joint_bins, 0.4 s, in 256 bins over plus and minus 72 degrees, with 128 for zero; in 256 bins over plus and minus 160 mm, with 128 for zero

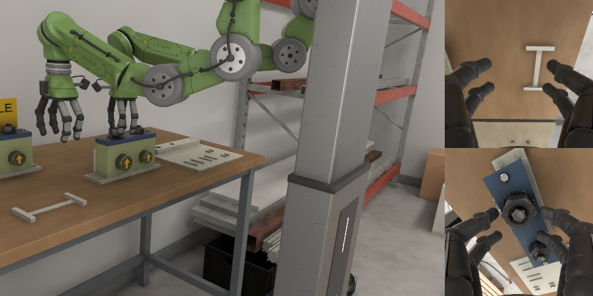R joints -38 20 50 31 136 125 -164, 503 131 148, 0 0 -100, 93 -38 0, 51, tips 18 -33 147, 18 34 147, -18 33 146, -18 -33 147. L joints 21 -4 56 63 115 154 95, 487 353 164, -1 0 -100, -100 -1 1, 70, tips 18 43 146, 18 -43 146, -18 -43 146, -18 43 147. Torso joints 836. Base. Camera -428 957 426, 54 -80 -25, -81 -58 9

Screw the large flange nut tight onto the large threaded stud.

128 127 127 131 127 129 140 62 128 135 126 128 119 126 128 120 126 128 137 126 128 128 128 128 128 128 128 141 128 128 128 128 128 128 128 128 128 128 128 128 128 128 128 128
